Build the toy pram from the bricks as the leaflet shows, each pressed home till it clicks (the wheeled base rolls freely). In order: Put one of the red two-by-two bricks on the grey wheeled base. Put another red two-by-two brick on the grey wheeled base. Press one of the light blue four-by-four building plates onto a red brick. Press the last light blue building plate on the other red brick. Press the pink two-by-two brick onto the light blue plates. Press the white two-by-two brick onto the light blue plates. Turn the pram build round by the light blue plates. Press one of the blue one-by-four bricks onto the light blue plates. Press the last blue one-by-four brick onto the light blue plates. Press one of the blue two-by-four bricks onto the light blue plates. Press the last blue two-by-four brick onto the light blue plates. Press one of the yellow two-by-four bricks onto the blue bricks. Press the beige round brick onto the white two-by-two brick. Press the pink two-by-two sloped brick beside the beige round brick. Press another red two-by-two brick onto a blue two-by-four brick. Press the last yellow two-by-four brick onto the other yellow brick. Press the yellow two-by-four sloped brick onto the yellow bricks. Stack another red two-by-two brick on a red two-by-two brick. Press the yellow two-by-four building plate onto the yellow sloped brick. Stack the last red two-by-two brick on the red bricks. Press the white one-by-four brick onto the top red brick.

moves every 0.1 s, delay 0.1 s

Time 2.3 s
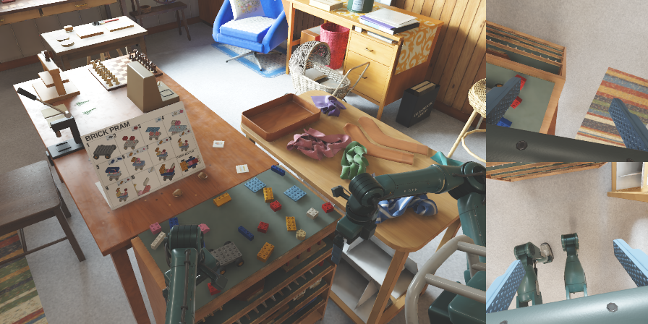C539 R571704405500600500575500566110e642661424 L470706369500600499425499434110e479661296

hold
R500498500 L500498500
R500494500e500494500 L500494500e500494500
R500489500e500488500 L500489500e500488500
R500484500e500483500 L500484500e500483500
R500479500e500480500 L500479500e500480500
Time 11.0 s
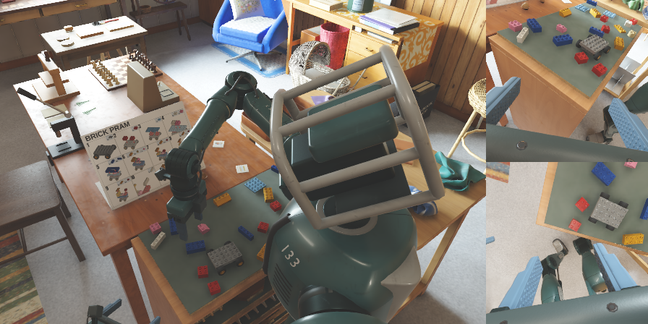C539 R468694409501600500548500587056e497626476 L433727373536545581591500460110e470680285

R511559501500524500500
R512560500500524501500
R512560500500523501500
R511559501500522500500e493529495 Le500500500
R510557501500520500500e493530493
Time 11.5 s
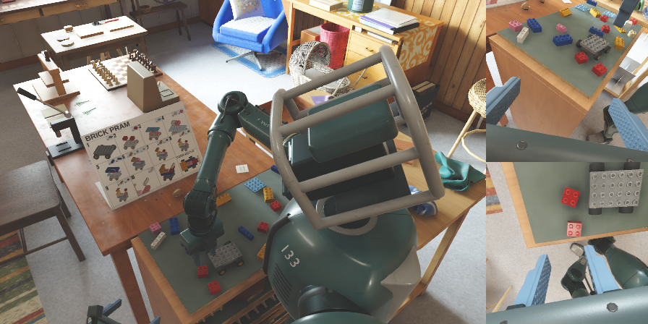C539 R475730409501600500583499555043e493642475 L433727373536546581591500460110e470680285

R509552501500517501500e496530494
R508544501500513501500e497526494
R505535501500509500500
R502521500
R501511500
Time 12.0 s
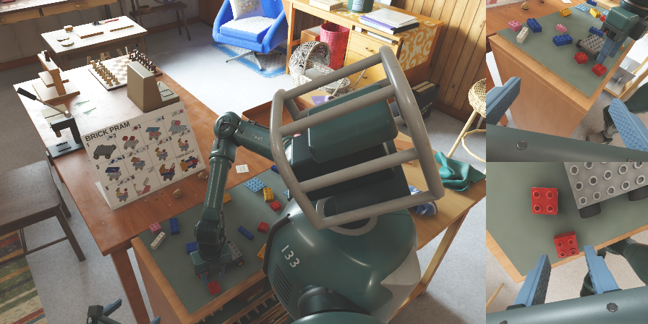C539 R477748409500600500592500540043e491654472 L433727373536546581591500460110e470681285

R500504500
hold
hold
hold
R501508500
R501517501
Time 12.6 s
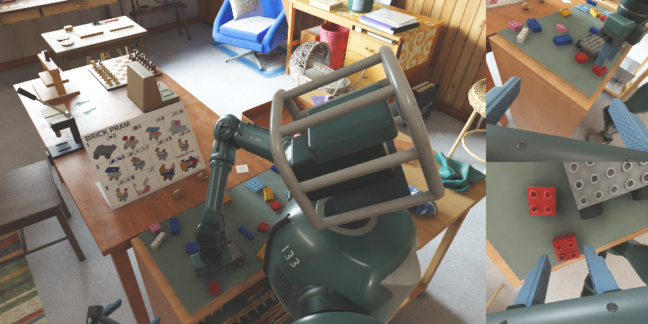C539 R478750409500600500592500540043e491656471 L433727373536546581591500460110e470680285

R501519501
R500515500
R500509499
hold
hold
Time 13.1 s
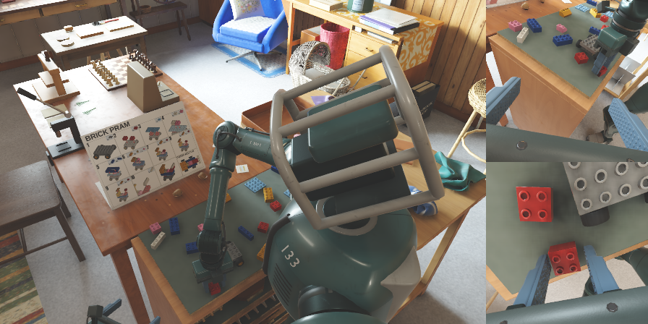C539 R478757409500600500592500540043e491659470 L433727373536545581591500460110e470680285

hold
hold
R500500500500500500479
hold
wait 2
R500497500
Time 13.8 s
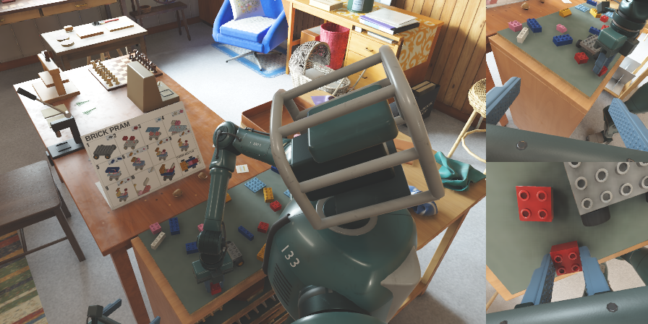C539 R478757409500600500592500540031e491659470 L433727373536545581591500460110e470680285

R500485500
R500472502
R500461512500498500500
R501459523500496500500e523469525
R501475537500495500500e533475528
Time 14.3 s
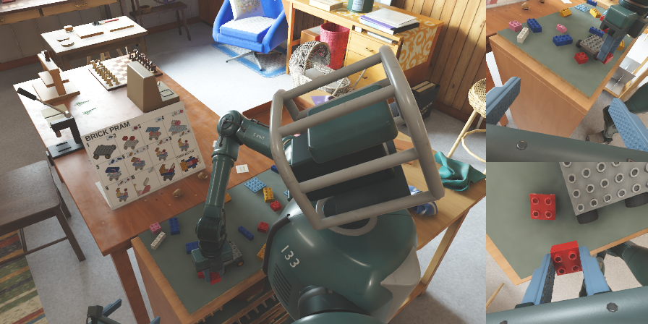C539 R478742414500600500590500543031e497650477 L433727373536545581591500460110e470680285

R501496546500494500500e540491526
R501509541500495499500e536503520
R501513531500496500500e524504511
R500512516
R500510506
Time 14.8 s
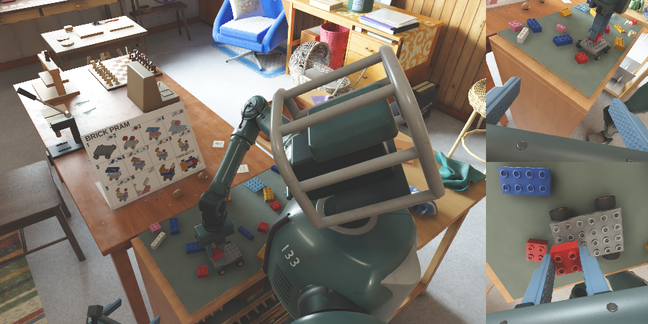C539 R478745432500600499587501550031e512648486 L433727373536546581591500460110e470680285

hold
hold
R500500499
hold
hold
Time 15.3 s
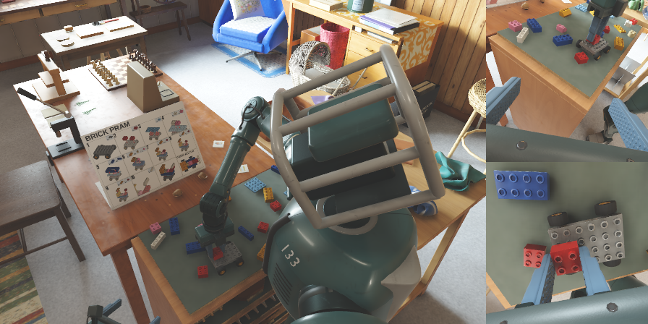C539 R478745432500600500587501550031e511649486 L433727373536545581591500460110e470680285

R499503499
R498506499
R498506499
R499504500
R500503500
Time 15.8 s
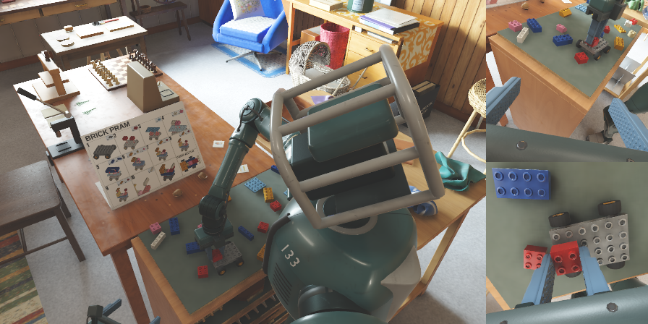C539 R478748432500600500587501550031e510650485 L433727373536545581591500459110e470680285

R500503500
R500502500
R500501500
hold
hold
R501505500
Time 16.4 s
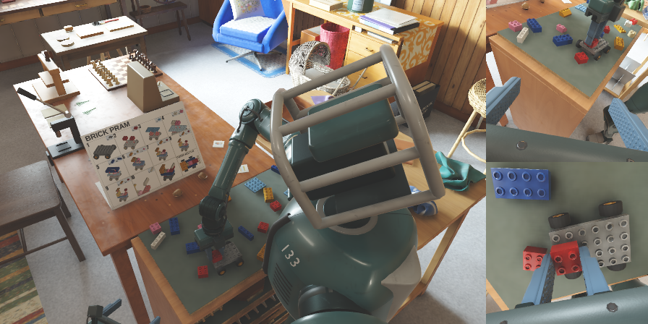C539 R478748432500600500587501550031e509650485 L433727373536545581591500460110e470680285

R501508500
R502510500
R502509500500500499500
hold
hold
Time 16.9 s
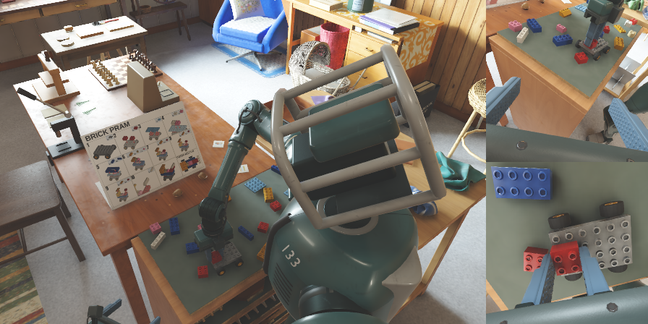C539 R477749432499600500587501550031e509651484 L433727372536545581591500460110e470680286

R503505501
R503502501
R502501501
hold
hold
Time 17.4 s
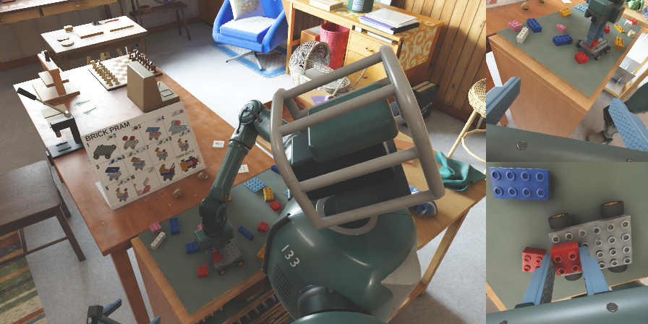C539 R478749432500600500587500550031e509651485 L433727373536545581591500459110e470680285

R500501500500500500512
hold
hold
hold
R500497500
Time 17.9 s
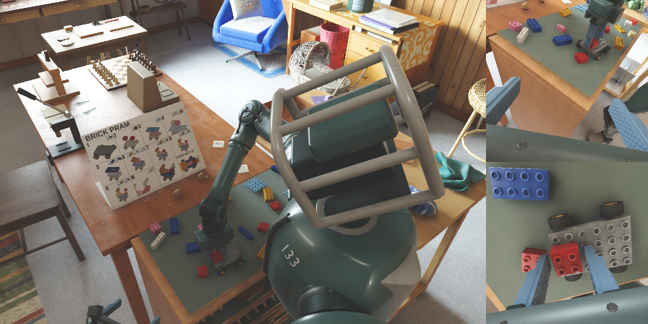C539 R478749432500600500587500550043e509651485 L433727373536545581591500460110e470680285

R500485500
R499472499500502500500
R497470497500513500500
R495477496500526499500
R492489494500534499500e495497499
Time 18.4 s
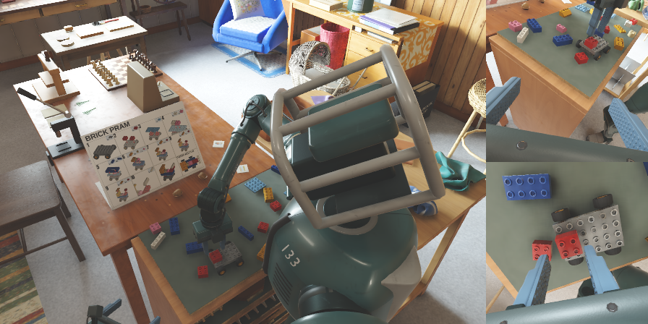C539 R476738431500600500595500532043e512647486 L433727373536545581591500460110e470680285

R491499493500538500500e489501495
R491505492500539500500e488505494
R492508493500539500500e490509494
R493509494499539500500e492508495
R493510495499539500500
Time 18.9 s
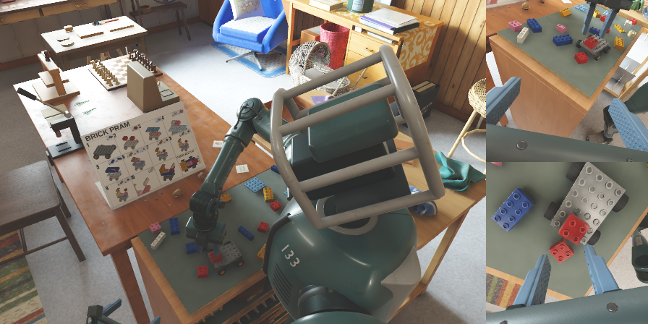C539 R472740427500600500592500461043e507650484 L433727373536545581591500459110e470680285

R493510495500539500500
R494510495500538500500
R494510494500539500500
R493511494500538500500
R493514495500535500500e492509493
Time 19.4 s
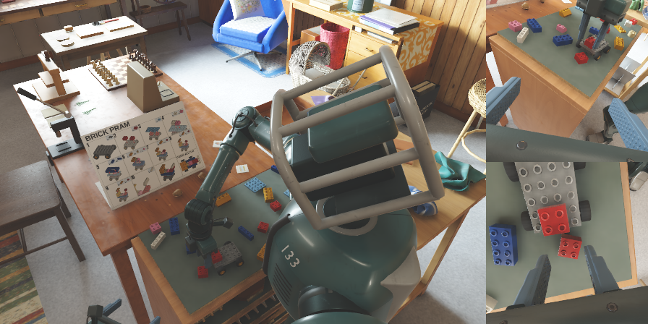C539 R468746424500600500543500410043e503656481 L433727373536546581591500460110e470680285

R495516496500530501500
R497513497500518501500
R499509499500506500500
hold
hold
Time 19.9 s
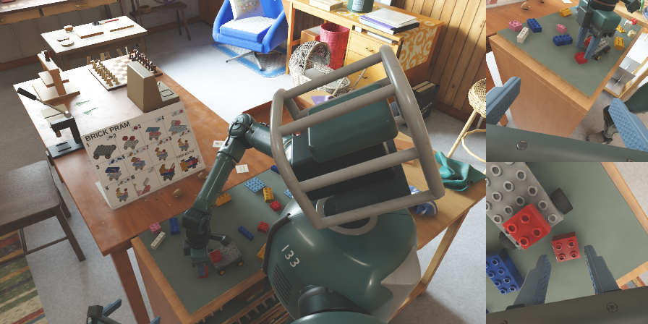C539 R467751423500600500515500401043e501659478 L433727373536546581591500460110e470680285

hold
R501507501
R501513501
R501514500
R500511500
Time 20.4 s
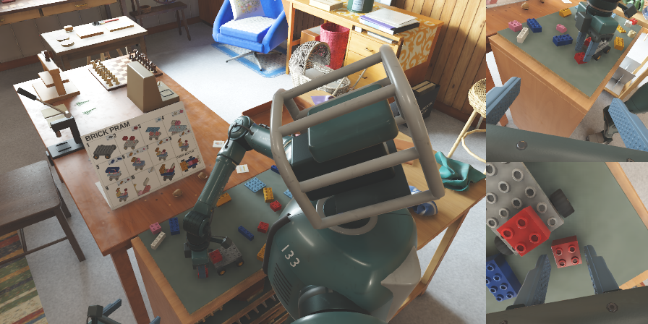C539 R467756423500600500515500401043e501661477 L433727373536546581591500460110e470680285

R500507500
hold
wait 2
R500500500500500500479
hold
hold
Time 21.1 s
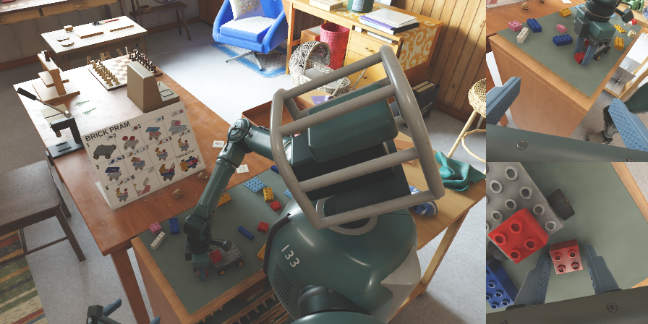C539 R467757423500600500515500401038e501662477 L433727373536545581591500460110e470680285

hold
hold
hold
R500493500
R500480500
R500465500
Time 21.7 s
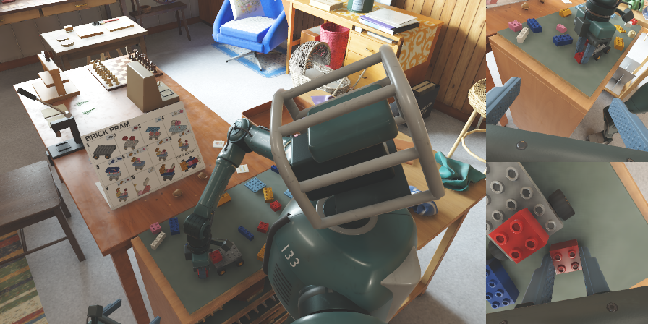C539 R467753423500600500515500401031e501660478 L433727373536545581591500460110e470680285

R500453500e507476511
R505449503500496500500
R514453509500491499500
R525471517500486499500
R536498525500484500500
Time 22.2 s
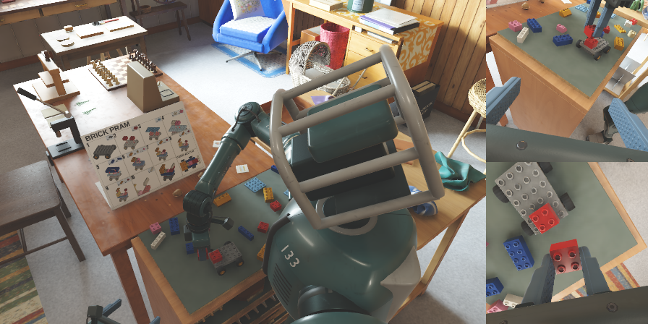C539 R473730427500600500527500404031e511649486 L433727373536545581591500459110e470680285

R540518528500484500500
R538526526500485499500
R530527521501488499500
R520527513501493500500
R510523507500497500500
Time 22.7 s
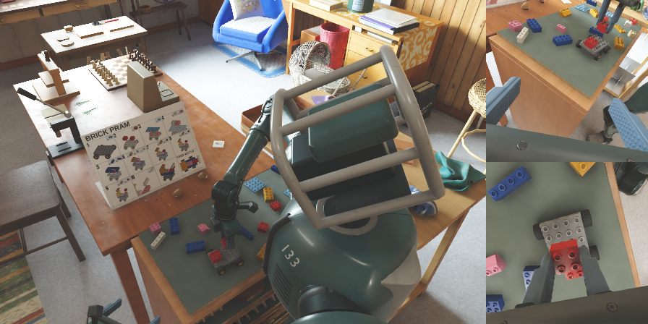C539 R489741438500600500548500413031e528650491 L433727373536545581591500459110e470680285

R504515503
R501507501
R500503500
hold
hold
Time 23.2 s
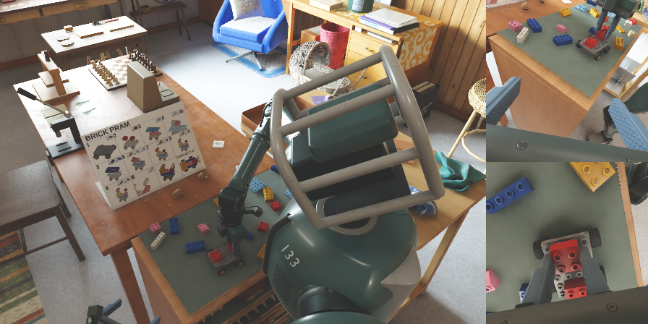C539 R491747440500600500550500413031e527651491 L433727373536546581591500460110e470680285

R500501500
R500503500
R500504500
R500504500
hold
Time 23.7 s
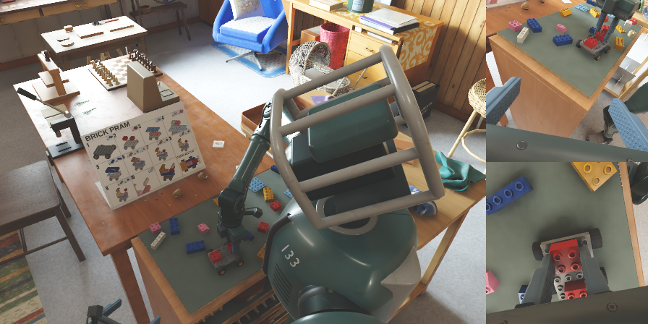C539 R491748440500600500550500413031e527651491 L433727373536545581591500460110e470680285

hold
hold
R501500500
R500499500
R500497500
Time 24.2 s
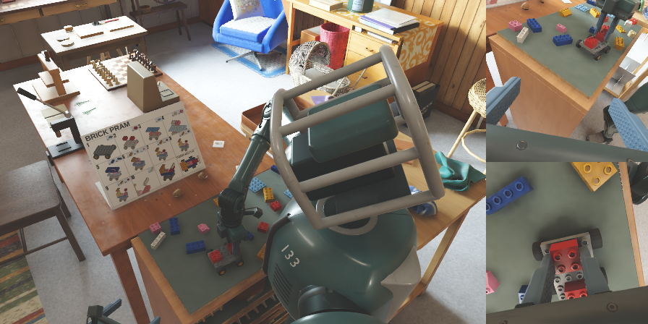C539 R491748440500600500550500413031e527651491 L433727373536545581591500460110e470680285

R500496500
hold
hold
R500500500
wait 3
R500501500
R500503500
R500504500500500501500
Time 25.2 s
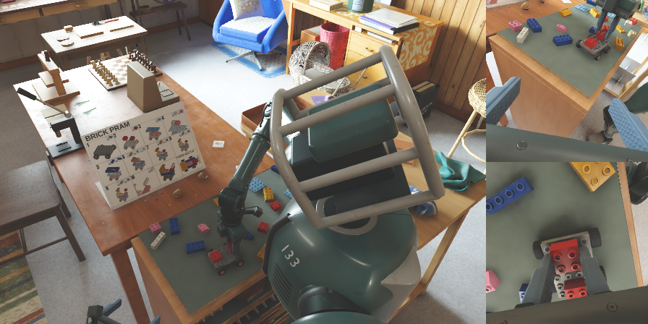C539 R491747440500600500550500413031e527651491 L433727373536545581591500460110e470680285

R500504500
hold
hold
hold
R501500500
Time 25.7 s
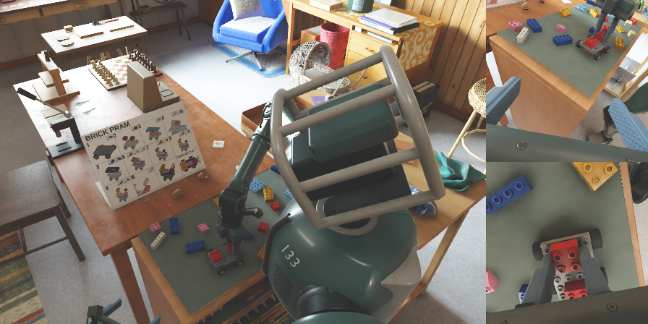C539 R491748440499600500550500413031e527651491 L433727373536545581591500460110e470680285

R500499500
R500498500
R500497500
hold
R500499500
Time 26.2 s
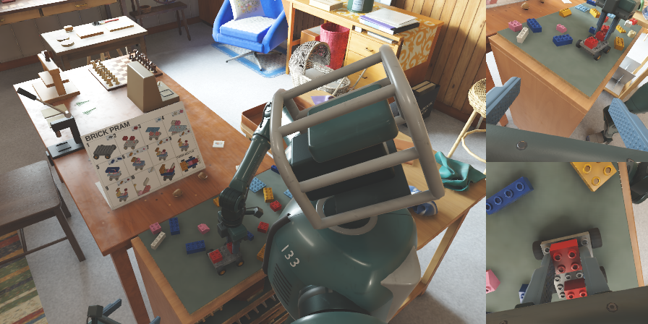C539 R491747440499600500550500413031e528651491 L433727373536545581591500459110e470680285

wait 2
R500501500
R500502500
R500504500
R500504500
hold
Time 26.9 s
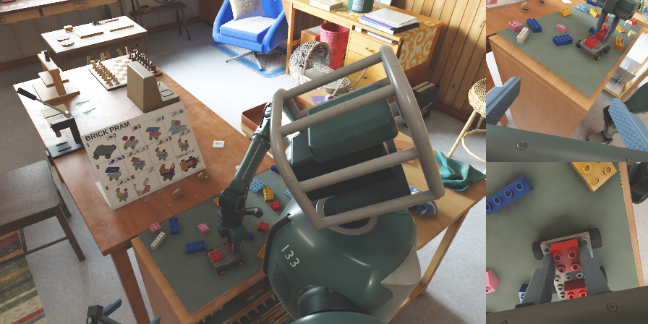C539 R491748440499600500550500413031e527651491 L433727373536545581591500460110e470680285

hold
R500500500
R500499500
R500497500
R500496500
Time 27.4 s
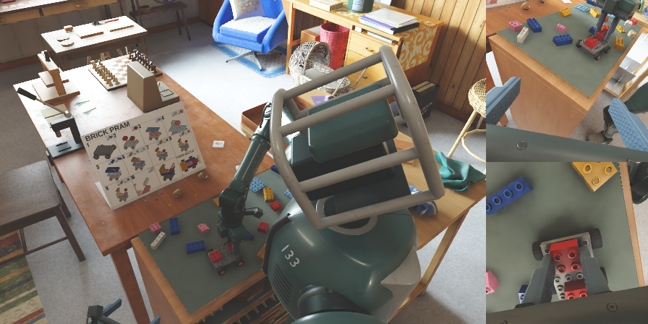C539 R491748440499600500550500413031e528651491 L433727373536545581591500460110e470680285

hold
hold
hold
R501501500
R501503499
R501504499
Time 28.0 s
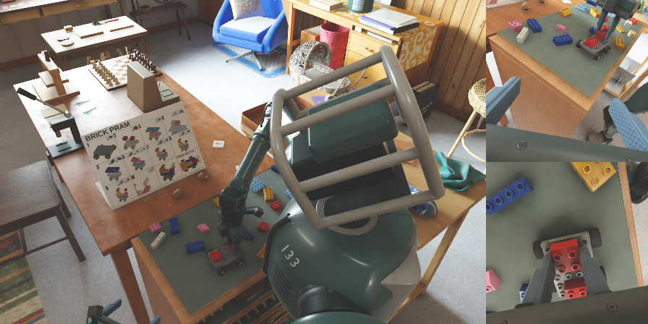C539 R491748440499600500550500413031e528651491 L433727373536545581591500460110e470680285

R500504500
Re497498500
hold
hold
hold
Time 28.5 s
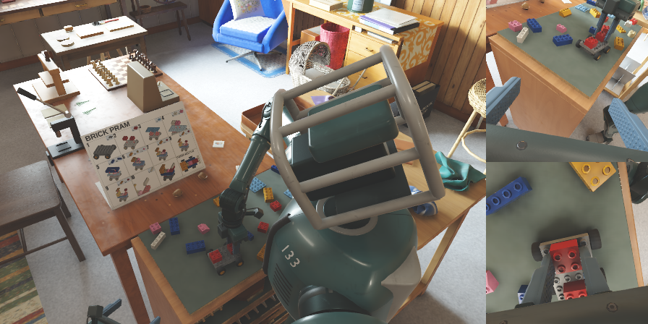C539 R491748439499600500550500413031e527651491 L433727373536545581591500460110e470680285

hold
R500501501
R500499500
R500498500
R500497500
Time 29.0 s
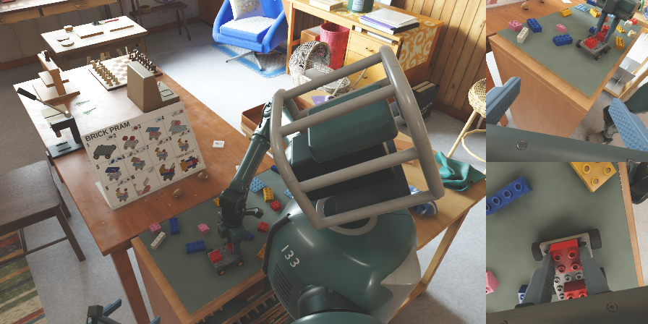C539 R491748440499600500550500413031e527651491 L433727373536545581591500459110e470680285

hold
R500499500
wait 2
R500501500
R499502500
R500504500
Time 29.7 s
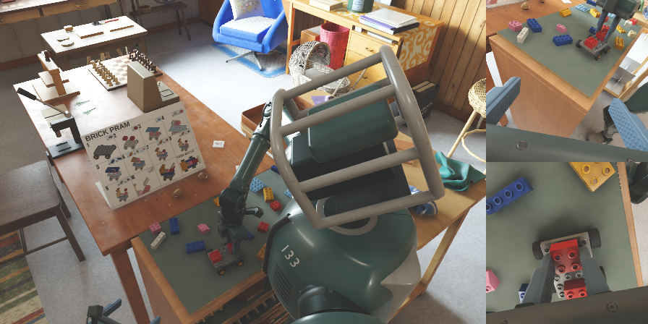C539 R491748440499600500550500413031e527651491 L433727373536546581591500460110e470680285

R500504500
hold
hold
R501505500
R501508500
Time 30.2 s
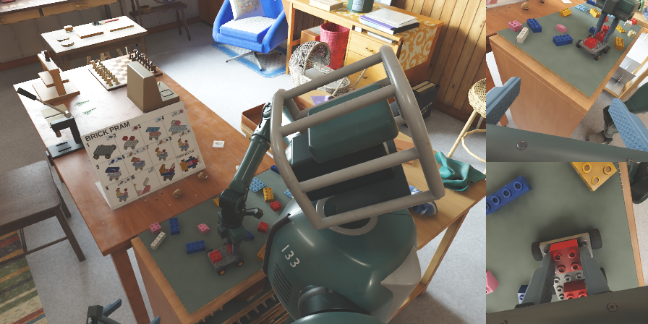C539 R491749439499600500550500413031e526651491 L433727373536545581591500460110e470680285

R501509500
R502509500
hold
hold
R502505501499500499500
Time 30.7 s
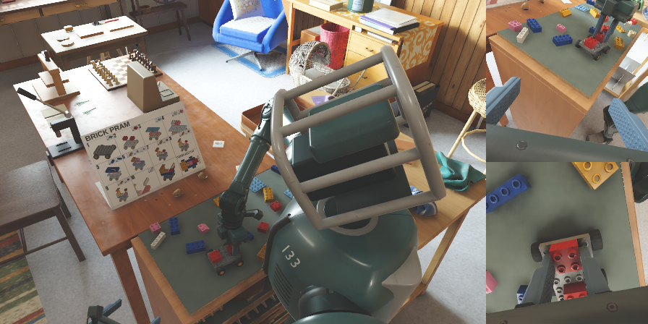C539 R491749439498600500550501413031e526652490 L433727372536545581591500460110e470680285

R502501501
hold
hold
hold
hold
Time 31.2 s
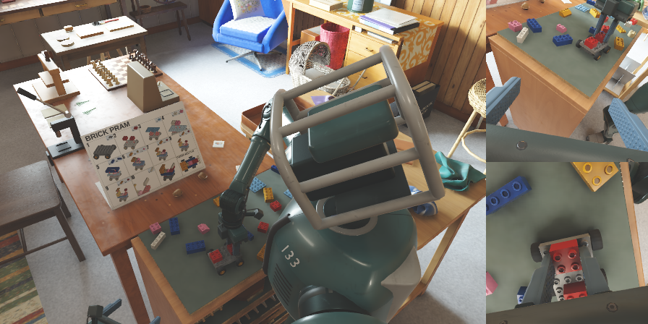C539 R491749440499600500550500413031e527651491 L433727373536545581591500459110e470680285

R500501500500500500540
R500501500500500500540
R500500500500500499540
R500500500500500499535
hold
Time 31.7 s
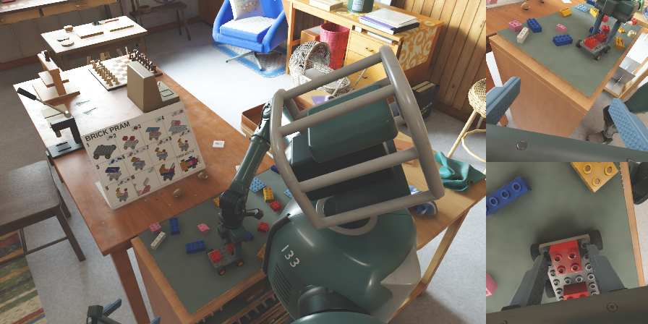C539 R491750440500600500550500413063e526651491 L433727373536545581591500460110e470680285

R500500500
hold
hold
R500493501
R500480502
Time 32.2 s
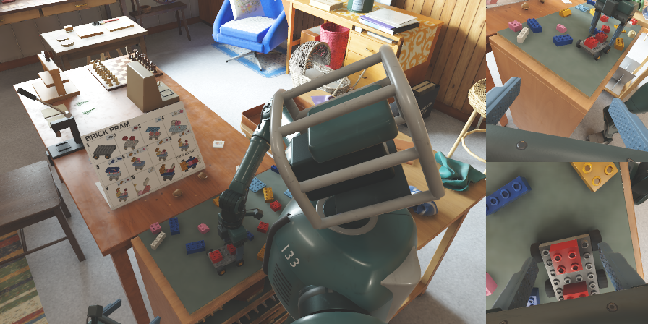C539 R491748440500600500550500413075e527651491 L433727373536545581591500460110e470680285

R503473512500504500500
R507475529500511500500
R510485544500518500500
R512497552500522500500
R513505555500525500500
